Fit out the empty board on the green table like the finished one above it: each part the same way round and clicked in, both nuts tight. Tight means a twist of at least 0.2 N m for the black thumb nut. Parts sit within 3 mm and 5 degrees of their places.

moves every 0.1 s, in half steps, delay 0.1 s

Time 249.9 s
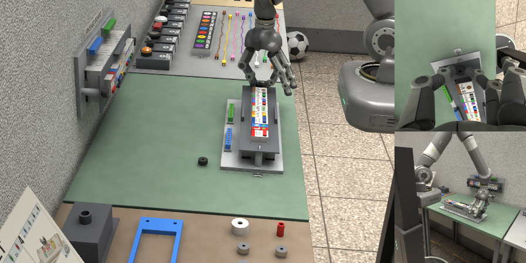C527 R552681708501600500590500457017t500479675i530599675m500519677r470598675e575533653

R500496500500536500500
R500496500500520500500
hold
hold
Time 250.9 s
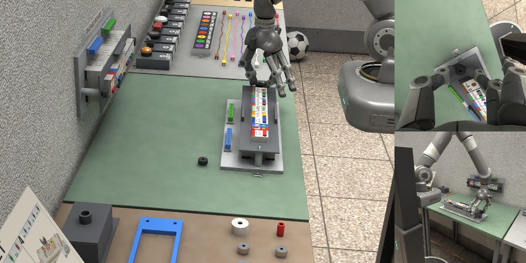C527 R552681708501600500579499439023t500475675i530599675m500522678r470598675e572533651

Rt500495501i500514491m500506501r500516491
Ri500515491r500515490
Ri500514490m500502500r500511492
Ri500513490r500510492
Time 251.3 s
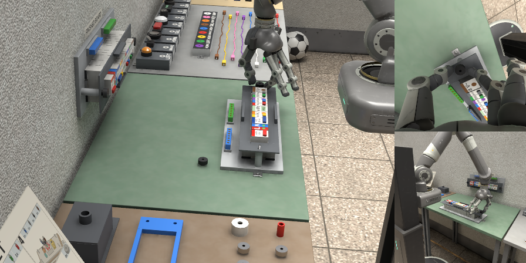C527 R552681708501600500579499439033t500471675i530611668m500527678r470611668e572533651

Rr500510492
Ri500506495r500508494
Rt500499500
hold
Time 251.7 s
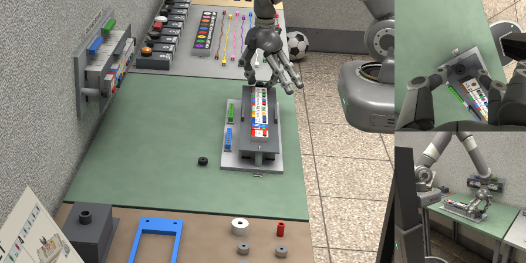C527 R552681708501600500579499439034t500471676i530623658m500528678r470623658e572533651

Ri500501499r500501499
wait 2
R500502500
Ri500502498
hold
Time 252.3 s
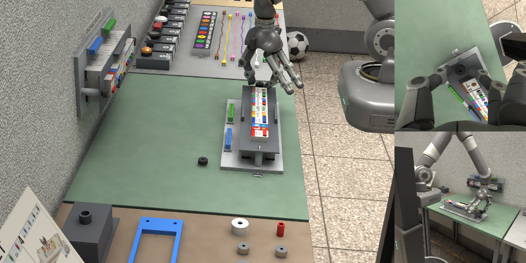C527 R552681708501600500579499439034t500470676i530623658m500528678r470623659e572534651

hold
R500480498e516488493
R498458494500498500500t500497500m500503500
R487444473500482500500
